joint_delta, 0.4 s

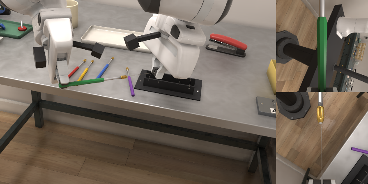R joints -21 25 45 112 -6 54 -104, 609 -123 131, -15 18 -97, 78 63 0, 3. L joints -6 21 29 117 37 78 -47, 471 57 135, -64 -51 -58, -45 -37 82, 8. Camera -57 -245 516, 81 20 -56, 29 -95 8

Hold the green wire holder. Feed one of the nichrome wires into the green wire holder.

R496498502506507497501503 L500500500500500500500492
